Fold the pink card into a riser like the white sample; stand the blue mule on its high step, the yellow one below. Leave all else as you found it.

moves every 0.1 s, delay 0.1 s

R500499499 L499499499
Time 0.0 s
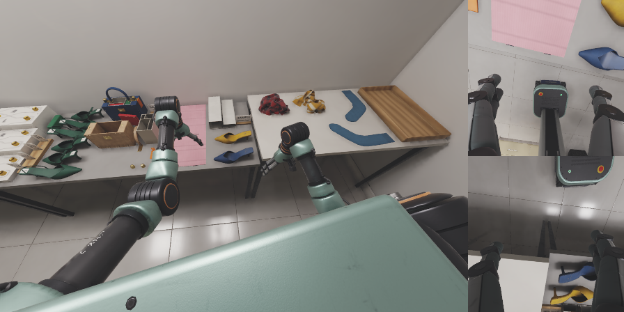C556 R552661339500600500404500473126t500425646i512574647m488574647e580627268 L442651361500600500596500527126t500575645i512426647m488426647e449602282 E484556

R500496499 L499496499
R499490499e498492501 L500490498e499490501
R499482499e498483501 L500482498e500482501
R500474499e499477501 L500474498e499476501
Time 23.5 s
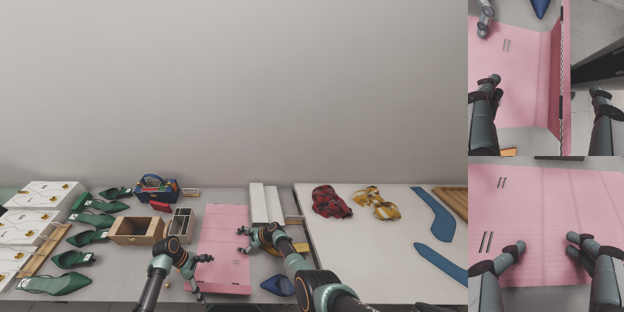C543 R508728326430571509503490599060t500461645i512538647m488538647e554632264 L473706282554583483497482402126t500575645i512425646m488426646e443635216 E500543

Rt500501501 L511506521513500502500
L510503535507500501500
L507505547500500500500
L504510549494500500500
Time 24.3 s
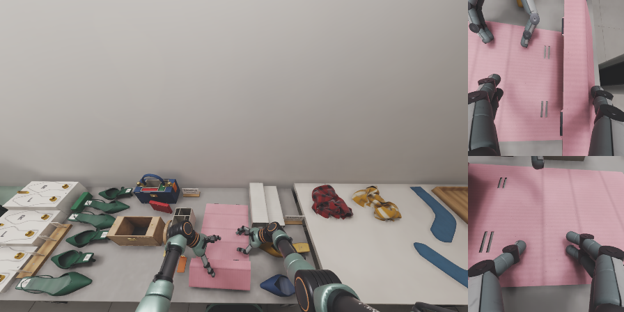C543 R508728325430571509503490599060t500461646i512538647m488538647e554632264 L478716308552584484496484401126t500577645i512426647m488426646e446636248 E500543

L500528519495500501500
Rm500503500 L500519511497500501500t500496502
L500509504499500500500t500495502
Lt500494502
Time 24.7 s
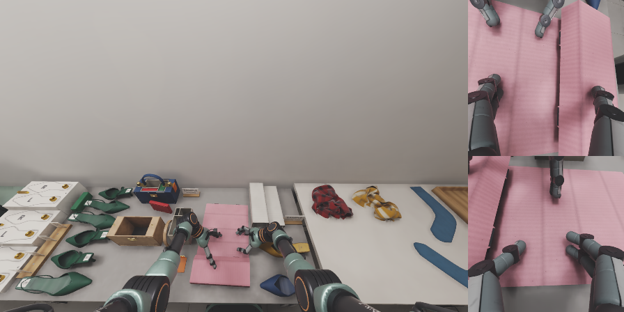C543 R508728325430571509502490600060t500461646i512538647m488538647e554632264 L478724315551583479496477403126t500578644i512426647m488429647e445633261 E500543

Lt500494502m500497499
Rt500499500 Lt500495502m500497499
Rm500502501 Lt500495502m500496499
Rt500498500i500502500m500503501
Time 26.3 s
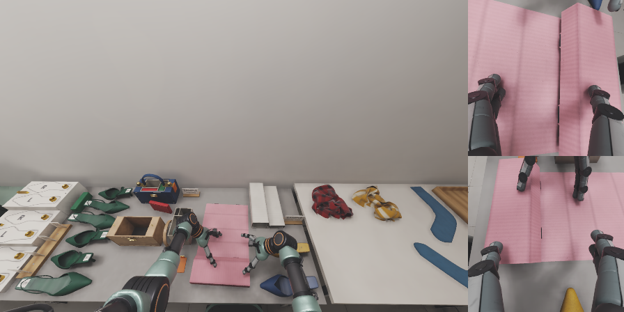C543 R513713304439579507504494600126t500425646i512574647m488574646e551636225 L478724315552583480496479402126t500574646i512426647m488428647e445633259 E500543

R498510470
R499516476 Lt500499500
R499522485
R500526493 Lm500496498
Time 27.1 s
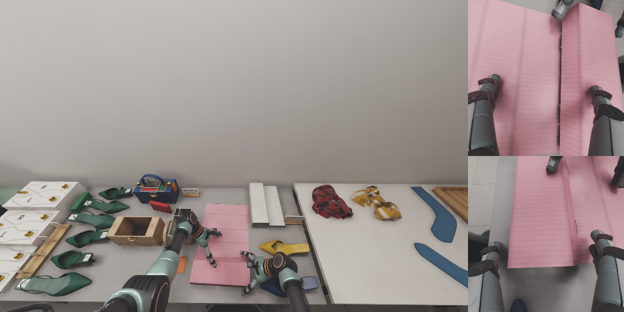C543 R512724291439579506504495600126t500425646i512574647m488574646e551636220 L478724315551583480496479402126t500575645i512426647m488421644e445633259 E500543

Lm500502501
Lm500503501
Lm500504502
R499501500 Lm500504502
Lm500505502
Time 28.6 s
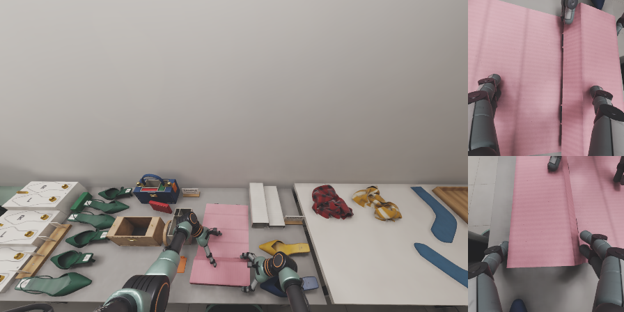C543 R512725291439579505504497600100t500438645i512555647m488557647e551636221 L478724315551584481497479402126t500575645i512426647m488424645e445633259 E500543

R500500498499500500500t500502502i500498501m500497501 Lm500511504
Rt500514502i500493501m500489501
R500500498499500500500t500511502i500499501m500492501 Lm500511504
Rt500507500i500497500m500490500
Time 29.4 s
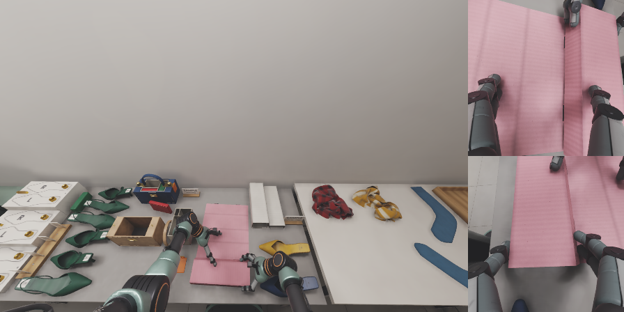C543 R513725290439579503504499600092t500442646i512548647m488554647e551636221 L478724315551584481497480402126t500574646i512426647m488425647e445633259 E500543

Rt500514500i500491499m500486500 Lm500512504
R501499499t500514500i500489500m500486500 Lm500513504
R501499498t500515500i500489500m500486500
Rt500516500i500488500
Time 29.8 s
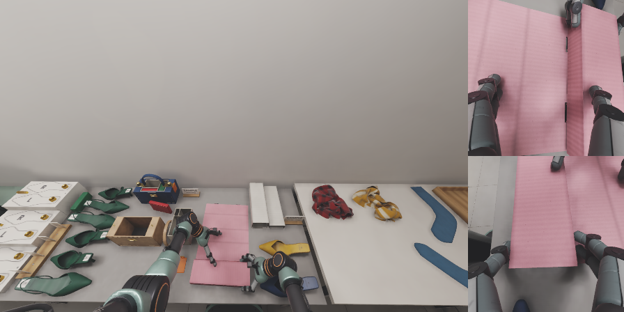C543 R512725289439579503504499600088t500444646i512547647m488551646e551636221 L478724315551584481497480402126t500575645i512426647m488425647e445633259 E500543

R500500499499499500500 L501504492497500500500
R500500499498499500500t500517501i500486500m500486500 L501504492498500500500
R501500499498500500500t500518500i500485499m500485499 L501505492499500500500
R500500499497500500500t500519500i500484499m500485500 L501505492500500500500
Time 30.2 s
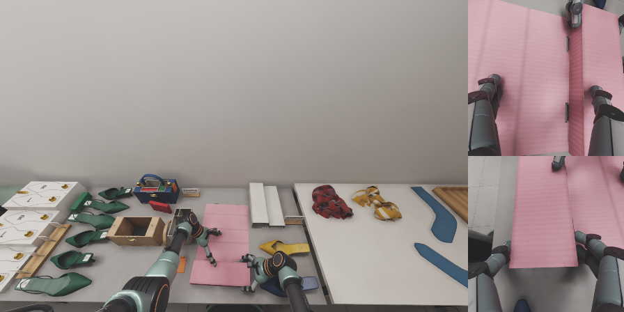C543 R512726289439579501504501600087t500445646i512547647m488550647e551636222 L478724315551584482497481402126t500576645i512426647m488426647e445633258 E500543

R500501500497500500500t500520500m500484500 L500506491501501500500
R500501500497500500500t500521500 L500506491501501500500
Rt500520500 Lm500506501
R500501500497500500500t500519500i500486500m500485500 L500507492m500503500
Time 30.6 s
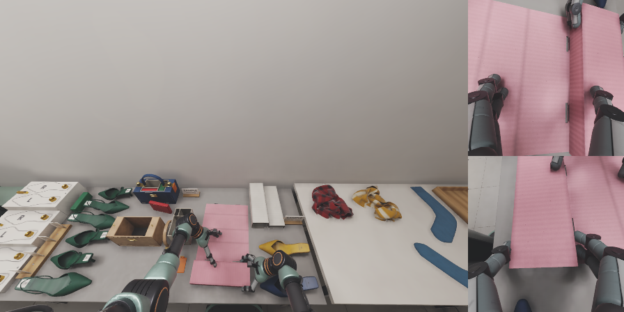C543 R512726289439579500504502600087t500444646i512547646m488550646e551636223 L478724315551584483497483402126t500576645i512426647m488433649e445634257 E500543

Rm500486500 Lt500496502m500502500
Rt500518500i500487500 Lm500501500
Rt500522500i500484500m500483500 Lm500499500
R500500500498500500500t500526499i500481499m500480499 Lm500498500
R501500501t500527499i500480499 L500506493500500500500m500497500
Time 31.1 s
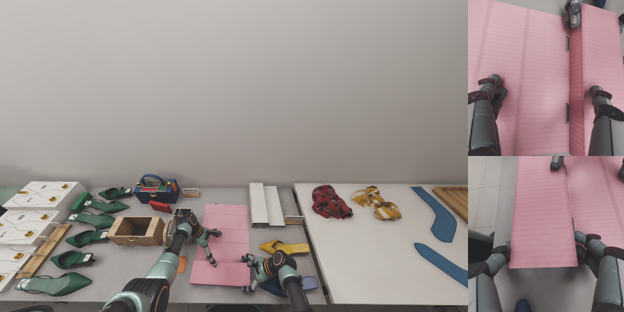C543 R512726289439579500504502600087t500444646i512547646m488550646e552636223 L478724315551584483496482402126t500575645i512426647m488432648e445634258 E500543

R501500501498500500500m500479499 Lm500496499
R501500501499499500500 Lm500495499
R501500500 L500506494500500500500m500495498
R501501499 Lm500494498
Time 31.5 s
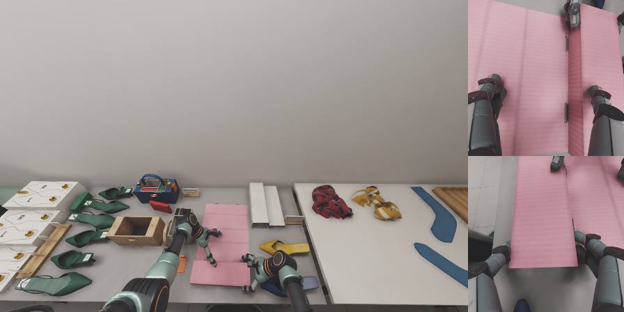C543 R513726290438579501503501600087t500444646i512547646m488550646e552636223 L478724315552584482496482402126t500574646i512426647m488431649e445634258 E500543

Lm500493497
Lm500492497
Lt500498501m500491497
Lm500493497
Rt500519501i500486500m500486500 Lt500499500
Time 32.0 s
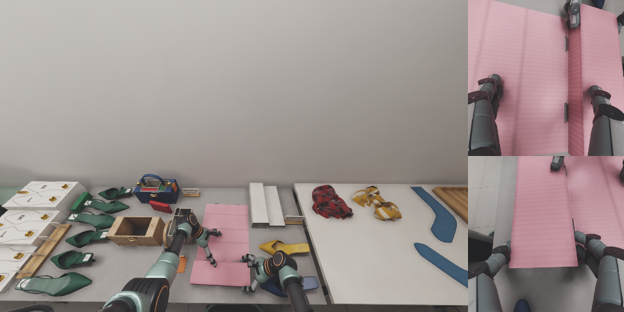C543 R513726289438579501503501600087t500445646i512547646m488550646e552636222 L478724315552584482496481402126t500574646i512426647m488425646e445633258 E500543

R501500500t500506500i500496500m500496500
R501500501t500499500i500501500m500501500
R501500503t500498500i500502500m500502500
R501500504t500498500i500503500m500503500 Lm500499499
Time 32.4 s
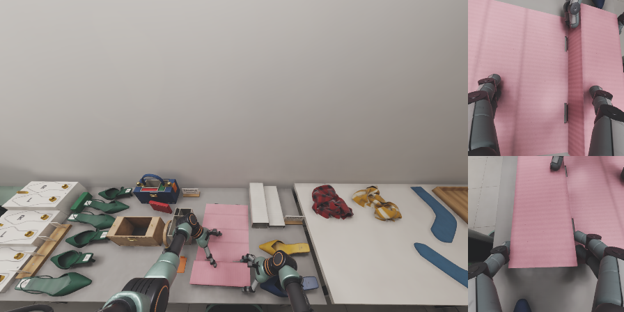C543 R513726289438579500503502600092t500441645i512548646m488552646e552636223 L478724315552584482496481402126t500576645i512426647m488423645e445634258 E500543

R501499505t500498500i500506500m500504500 Lm500499500
R500499505t500494500i500511500m500509500 Lt500498501m500500501
R500499504t500496500m500507500 L500504495499500500500m500501501
R500499503m500504500 L500504495498500500500
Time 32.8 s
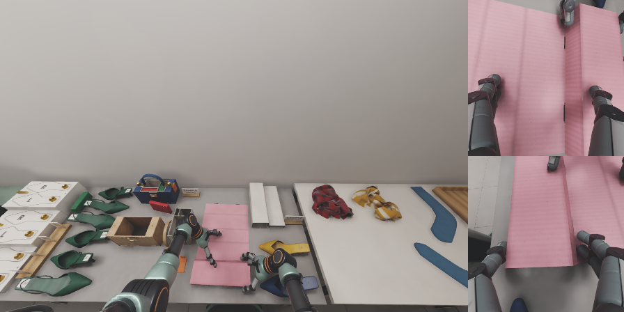C543 R513726291438579500503503600108t500434645i512557647m488560646e552636225 L478725315552584483497482402126t500575645i512426647m488423646e445634257 E500543

Rt500501501 L500503495m500502500
Rt500503500 L500503496497500500500m500502501
Rt500504500 Lm500503501
Rt500504500 L500503495497500500500
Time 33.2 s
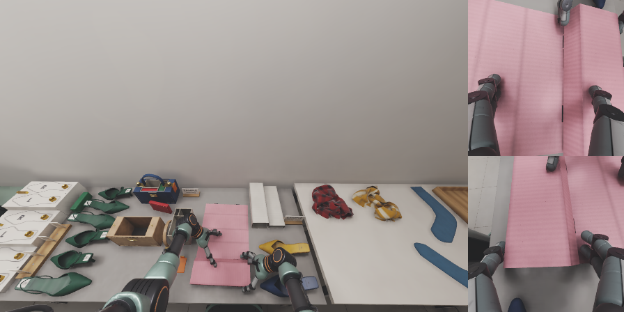C543 R513726291438579499503503600108t500435645i512559647m488560646e552636225 L478724315552584482497481402126t500574646i512426647m488424646e445634258 E500543

Rt500504501 L500503495m500503501
Rt500504501 Lt500500501m500504502
Lm500505502
Rt500504501
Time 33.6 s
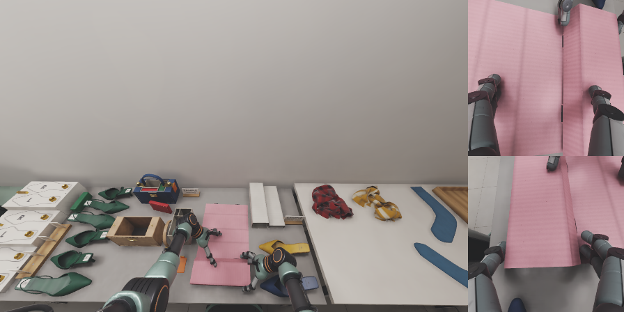C543 R513726291438579499503503600107t500436645i512559647m488560646e552636225 L478724315552584482497481402126t500574646i512426647m488424646e445633258 E500543

Rt500503501i500495500m500494500 Lm500505502
Rt500502500i500488500m500487500 L500503494497500500500t500500499m500505502
R500498500i500488500m500487500
R500498499501500500500t500504500i500501500m500499500 L500503495496500500500t500501499m500506502
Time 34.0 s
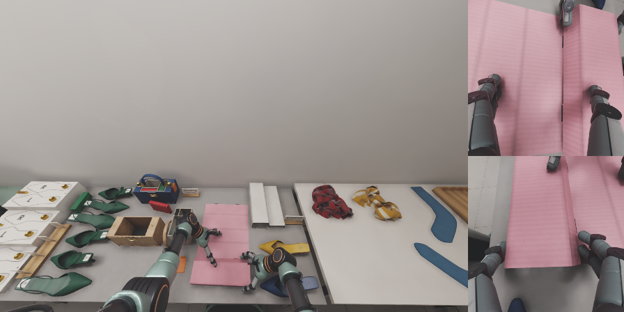C543 R513726291438579499503503600101t500436645i512552647m488555646e552636225 L478724315552584482497481402126t500574646i512426647m488424646e445633258 E500543

Rt500516502i500497501m500495501
R501499497t500526502i500490501m500488501 L500502494496500500500m500506503
Rt500529501i500483500m500480501 L500502494495500500500m500506503
R500499499501500500500m500478501
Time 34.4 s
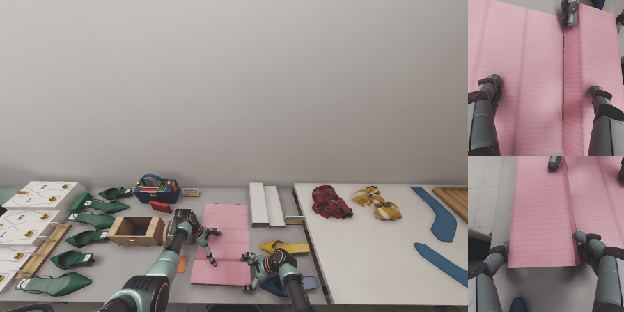C543 R513725290438579500502502600090t500444646i512548647m488553647e552636224 L478724315552583480497479402126t500575645i512426647m488424646e445633259 E500543

Rt500527498i500481498m500476498 Lm500508503
R499498500501500500500t500527498i500480498m500479498 L500503494495501500500
R499498500i500480498 L500502495m500508503
R499498500501500500500t500526498i500480498m500485499 L500502495495500500500m500509503
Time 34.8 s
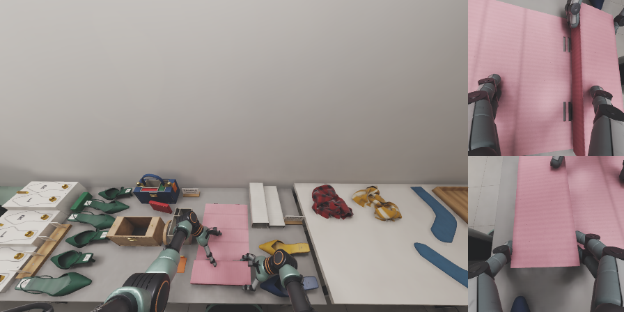C543 R513725290438579500502501600081t500447646i512546647m488544647e552636223 L478724316551583479496477403126t500576645i512426647m488424646e445632261 E500543

R499499500t500523498i500481498m500488499 Lm500509503
Rt500521499i500483499m500490499 L500503494496500500500t500498501m500509503
Rt500518500i500488500m500492500 Lm500509503
Rt500515500i500490500m500494500
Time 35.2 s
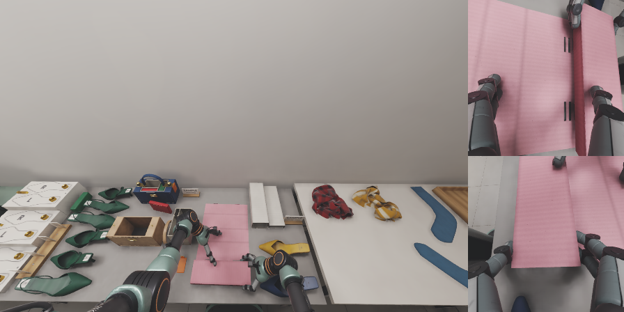C543 R513725290438579501502500600081t500447646i512547647m488544647e552636222 L478723316551583478497477403126t500576645i512426647m488425646e445632261 E500543

Rt500513500m500495500 Lm500509503
Rt500512500i500488499m500495499
hold
Rt500514500i500487499m500492499 Lm500510503
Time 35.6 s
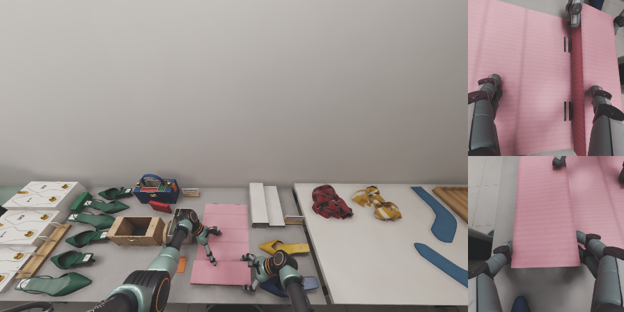C543 R513725290438579501502500600084t500446645i512547647m488547647e552636222 L478723316551583478497477403126t500576645i512426647m488425646e445632261 E500543

Rm500491500
hold
R500500500i500488500 L500504492498500500500m500510504
R500501501499500500500 L500505491499500500500t500498500
R500501501498500500500 L500506491501500500500
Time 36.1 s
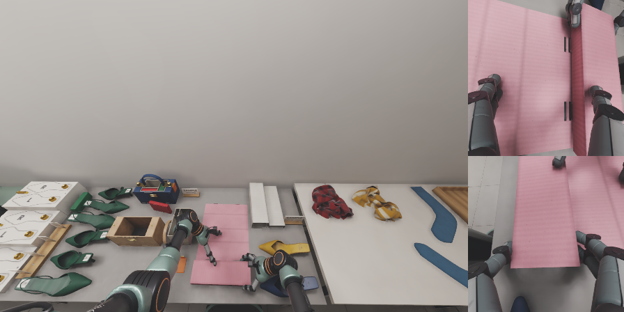C543 R513725290438579501502500600084t500446645i512547647m488547647e552636222 L478724316551583479497478403126t500576645i512426647m488425646e445633260 E500543

R501501502497500500500 L500506491501500500500
R501501503 L500506491501500500500
R501500503498499500500 L500506491501500500500
L500506491501501500500t500499501
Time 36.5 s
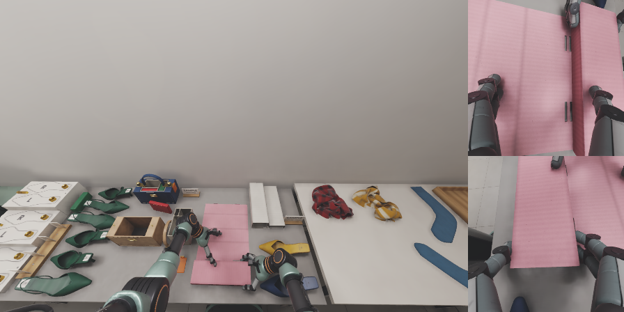C543 R513726290438579498502504600084t500445645i512547647m488547647e552637225 L478724315552584483497482402126t500575645i512426647m488429648e445634257 E500543

hold
Lm500504501
Lm500503501
Rt500513501i500491500m500493500 Lt500498501m500502500
Rt500505501i500497500m500498500 Lm500501500
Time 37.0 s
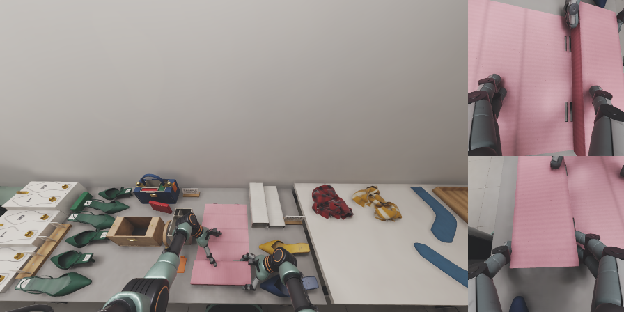C543 R513726290438579497501504600085t500445645i512546647m488547647e552637225 L478724315552584483497482402126t500575645i512426647m488431648e445634258 E500543

R501499502t500499500i500501500m500501500 Lm500501500
R501499503501500499500t500499500i500502500m500502500 Lm500499500
Rt500498500i500504500m500504500
R500499503501499500500t500499500i500505500m500505500 Lm500499500
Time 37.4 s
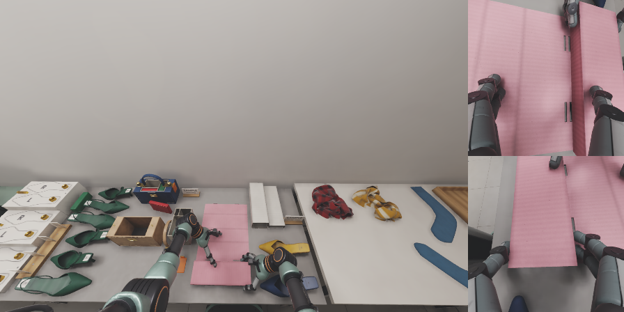C543 R513726291439579498501504600091t500440645i512547647m488548647e552637225 L478724315552584483497482402126t500576645i512426647m488429647e445634257 E500543

R500499503501499500500t500500501i500508500m500507500 L500506494500500500500t500497502
R501499503t500503501 L500505495499500500500
Rt500505501m500504500 Lm500499500
Rt500507501 L500505495498500500500
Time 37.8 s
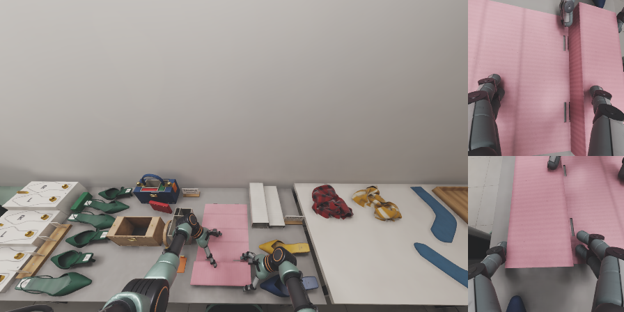C543 R513726291439579498500503600101t500437645i512555647m488555647e552637226 L478724315552584483497482402126t500575646i512426647m488428647e445634258 E500543

Rt500507501 Lm500499499
Rt500507501 Lm500499499
Rt500506501 Lt500498500
Rt500504501i500497500m500498500 L500504495499500500500m500499500
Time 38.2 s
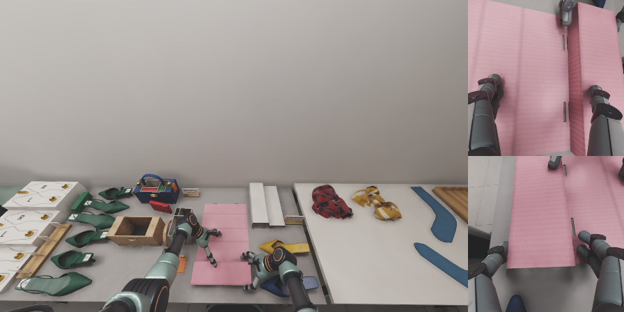C543 R514726291439579498500503600098t500440645i512556647m488556647e552637226 L478724315552584482497481402126t500575646i512426647m488427646e445634258 E500543

R500500501501500500500t500502501i500496500m500496500 L501502496505499500500
R500500500t500501500i500496500 L502499498513497500500t500499500
R500500498502500500500i500496500m500496500 L502498497518497500500
R501500497502499500500i500496500m500496500 L501498495520497499500
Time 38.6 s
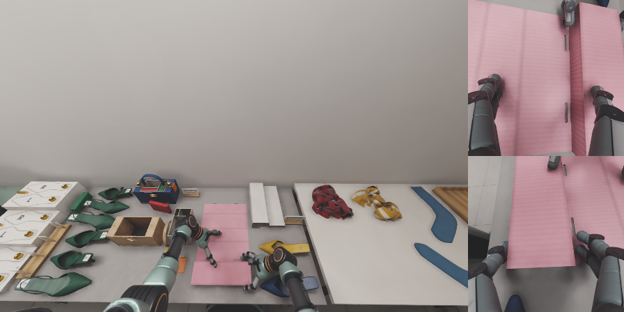C543 R514726291439579498500502600095t500440645i512552647m488552647e553636225 L478723315552585492499491400126t500579643i512426647m488426646e446636248 E500543

R501501496t500504501i500499500m500499500 L502503493519499500500t500492504
R501501497501500500500t500512501i500494500m500494500 L502507492517500500500t500489505
Rt500522500i500486500m500487500 L502506492t500487506
Rt500528498i500480499m500479499 L501501492507500500500t500483507
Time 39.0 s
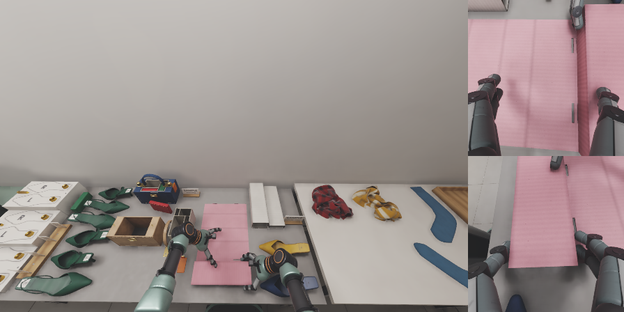C543 R514726291438579500500500600087t500445646i512549647m488550647e553637225 L478720317552585508500509400126t500584641i512426647m488426647e446637240 E500543

Rt500524499i500482499 L502490494504500500500t500483507
Ri500482499 L502480497503499500500t500484506
Rt500520499i500483499m500481499 L502482499502499500500t500495502
Rt500518499i500485499m500483499 L501491498t500505498
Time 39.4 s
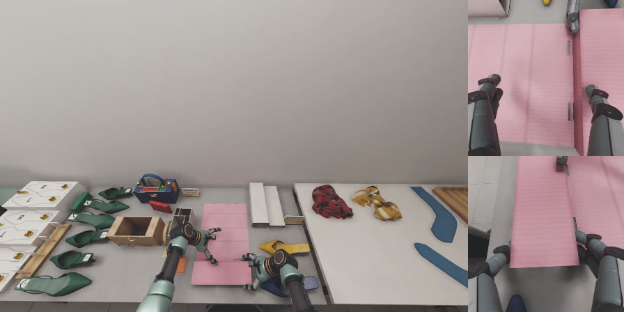C543 R514726290439579500500499600085t500447646i512548647m488550647e553636223 L479715315552585508501509400124t500567648i512426647m488426647e447637236 E500543

Rt500516500i500486500m500485500 Lt500508497
Rt500514500i500487500m500487500
Rt500513500i500488499 Lt500504499
Rt500512500i500489499
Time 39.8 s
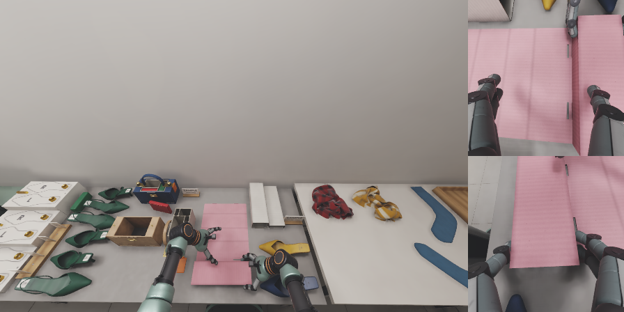C543 R514726290439579500500499600086t500447645i512548647m488550647e553636223 L479714315552585509501510401126t500575646i512426647m488426647e447637235 E500543

L500499499
R500500498t500512501i500490500m500488500 L500498498
Rt500511501i500491500
Rm500489500 L500499499
hold
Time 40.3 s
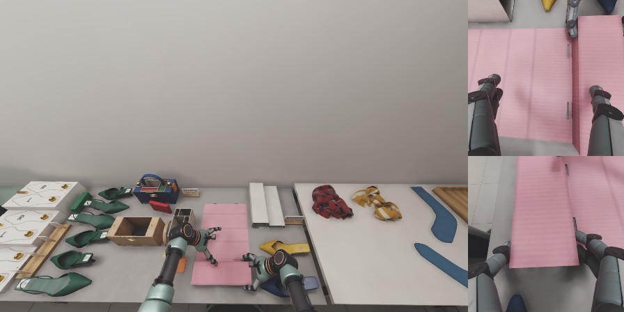C543 R514726290439579500500499600086t500446646i512548646m488550647e553636223 L479714315552585509501510401126t500575646i512426647m488426647e447637235 E500543

hold
R499500494 L496495503496500503500t500492500i500508500m500508500
R497500490 L493490507492501506500t500488500i500512500m500512500
R496500487 L492487511490501507500i500511500m500511500
R496500487 L492487512489501508500t500491499i500511499m500511499
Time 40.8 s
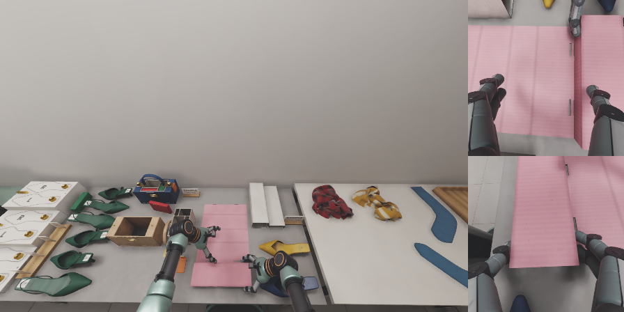C543 R513726288439579500500500600086t500446646i512548646m488550647e552636221 L477711317548588503500503400114t500566646i512435647m488435647e448637240 E500543

R496500486 L492485516489500508500t500493500i500511500m500511500
R496499487 L493484518490500507500t500494500i500511500m500511500
R497499489 L493482522492500505500t500494500i500512500m500512500
R498499493501500500500 L494482524494501503500t500493500i500505500m500510500
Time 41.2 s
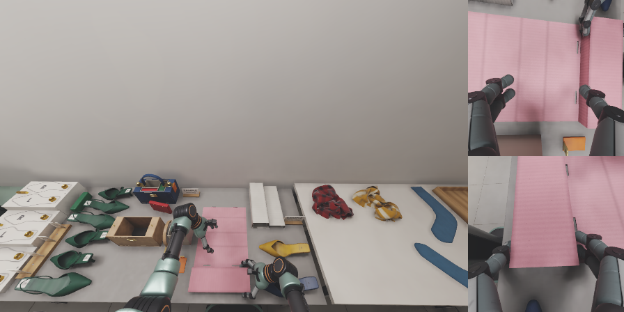C543 R512726282439579500500500600086t500446646i512548646m488550647e551635216 L473706323538592489500488401093t500558646i512448647m488448647e448634254 E500543

R499499495502501500500 L496483526t500493500i500505500m500505500
R500498496504501500500 L498485527498500500500t500492500i500504500m500503500
R500497497507500500500 L500486527t500499500i500501500m500501500
R500496496509500500500 L501486529499500500500t500497500i500506500m500507500
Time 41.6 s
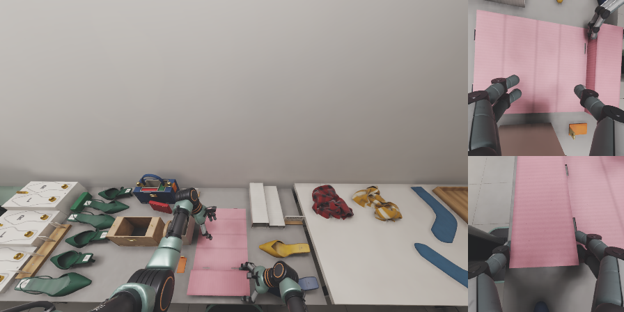C543 R512726281439579504501496600086t500446646i512548647m488550647e550634212 L472699334537592484500483401078t500549646i512454647m488455647e447630267 E500543

R500496497510500500500 L501486528t500499500i500501500m500501500
R500496496511500500500 L501485526t500495500i500501500
R500496496513500500500 L501481521t500493500i500505500m500503500
R500496494513500500500 L501476516502500500500t500498500i500499500m500498500
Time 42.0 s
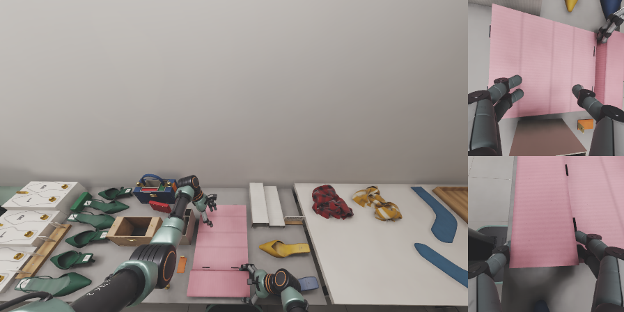C543 R512725280439578513500484599086t500446646i512548647m488550647e550632208 L472695344537591483499482402074t500548646i512456647m488458647e447625276 E500543

R501496494513500500500 L501473511505500500500t500498500i500503500m500502500
R501496493514500500500 L501473509507500500500t500501500i500498500m500497500
R500496494513500500500 L500475510508500500500i500498500m500498500
R500497494511500500500 L500480513507500500500
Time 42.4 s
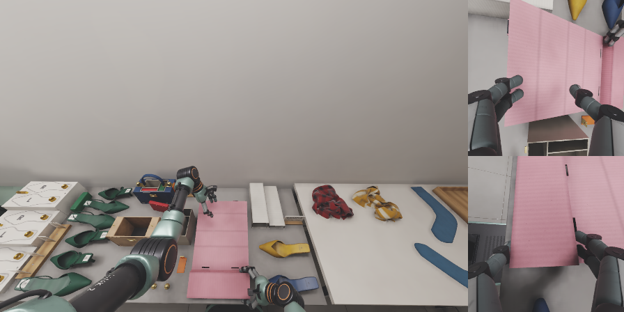C543 R512723278439574529500464593086t500446646i512548647m488550647e550629199 L472683351537592490499489401070t500545646i512458647m488458647e448624277 E500543

R500498497507500500500 L500500513505500500500
L500519511
L500519505
hold
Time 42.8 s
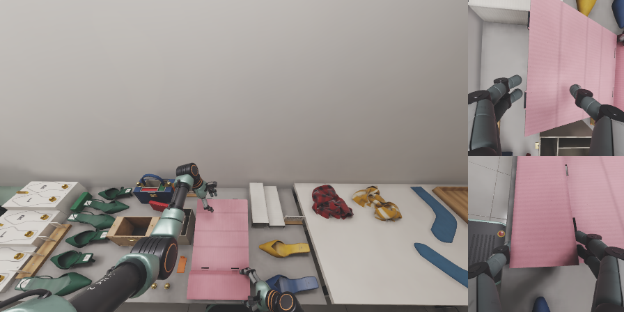C543 R512722277439571535500456590086t500446646i512548647m488550647e549628198 L472685356537593495499495400072t500545646i512456647m488456647e447622280 E500543

L500499499
hold
hold
hold
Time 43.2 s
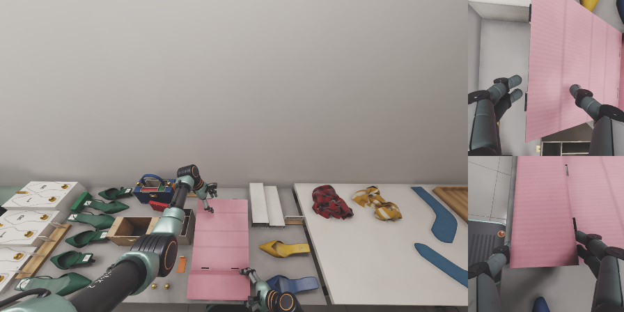C543 R512722277439571535500456590086t500446646i512548647m488550647e550628198 L472686356537593495499495400072t500545646i512456647m488456647e447622280 E500543

L500513492t500492500i500508500m500508500
R500499500500500500500 L500526486t500489500i500512500m500512500
R500500501497500500500 L500532486505500500500t500489500i500512500m500512500
R499500502494500500500 L500528493511500500500t500488500i500498500m500512500
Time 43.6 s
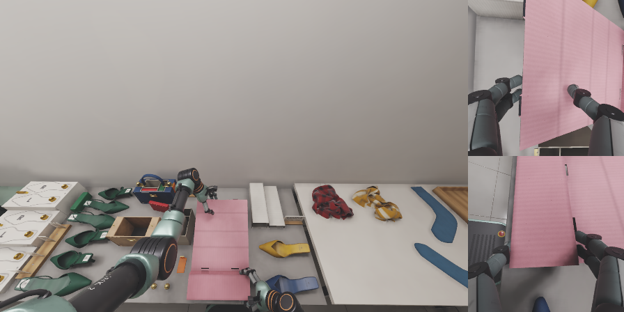C543 R512723277439571534500457590086t500446646i512548647m488550647e550628198 L472693353537593496499496400057t500537646i512463647m488464647e447624276 E500543

R499501504490500500500 L500528499516500500500t500498499i500501500m500501500
R500502506488501500500 L500529502519500500500t500492498i500506499m500507499
R500503509487501500500 L500532502520500500500t500484495i500516497m500514497
R500504510487500500500 L501534501521500499500t500478493i500519496m500519496
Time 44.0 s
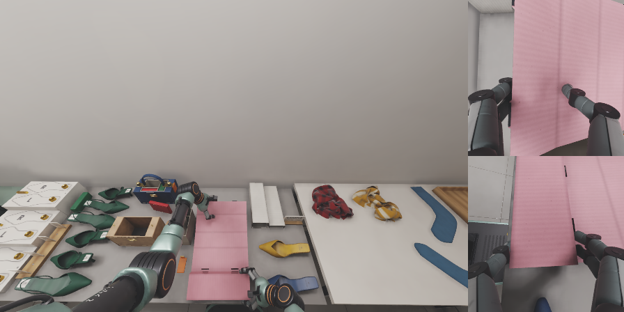C543 R512724278439576523500471596085t500446646i512548647m488549647e549631204 L472704355537592516499518402049t500532645i512466647m488466647e447630267 E500543

R500505510487500501500t500511500i500494500m500492499 L501534499521500499500m500516496
R500505509489500501500t500509500i500498500m500494499 L500530496521500500500t500482494i500517496m500517496
R500505508491500500500t500507500i500502500m500496499 L500526493522500500500t500486496i500514497m500513497
R500505506492500500500t500507501i500503501m500499501 L501524490521500500500t500493499i500512498m500509499
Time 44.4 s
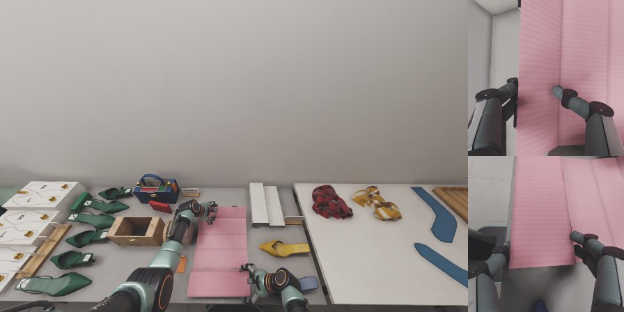C543 R512725281438578510500487599084t500445645i512544646m488547646e550633211 L472715356538585538499541409020t500515641i512477644m488480644e447632262 E500543

R500504505493501500500t500506501m500500501 L501519489521500500500t500502503i500507500m500503501
R499502505495501500500t500505501i500501500m500501500 L502514488520500500500t500507504i500502501m500498502
R499501505t500507501i500499500 L501510487517500500500t500509504i500500501m500496502
R499501504499500500500t500511501i500497500m500497500 L501506487513500500500t500514504i500496502m500491503
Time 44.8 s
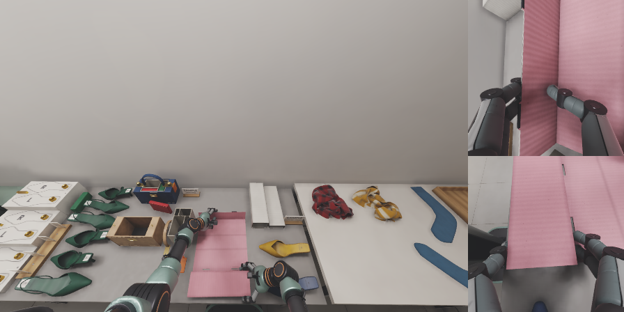C543 R512727282439579501500499600089t500442645i512547647m488549647e551635217 L472722354538568563500568427015t500513642i512479646m488483645e447635253 E500543

Rt500512501i500496500m500495500 L501504488511500500500t500511503i500496501m500491502
Rt500512501i500496500m500494500 L501503491507500500500m500493502
hold
Li500503499
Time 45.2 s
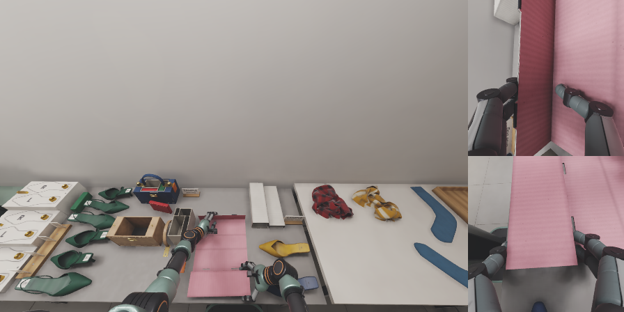C543 R512727282439579500500500600087t500443645i512546647m488548646e551635217 L472723351537560571500576436033t500523645i512472647m488473647e446635251 E500543

R500500500500500500500 L500499500t500503501m500501500
Li500505499m500502499
Lt500504501i500505499
Lt500504501i500506499m500503499
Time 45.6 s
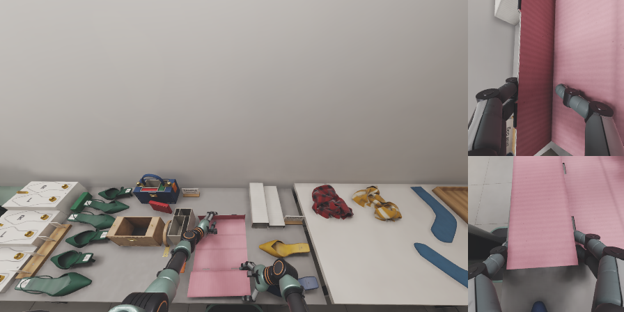C543 R512727282438579500500500600087t500444645i512547647m488549646e551635217 L472723351537560571500576435033t500523645i512473647m488473647e446635251 E500543

Lt500505500
L501500498t500505501i500506500m500503500
R499500502 L501501497502500500500i500506499
R498501505500501500500 L502503494503500500500i500506499
R498501506 L502503494503500500500
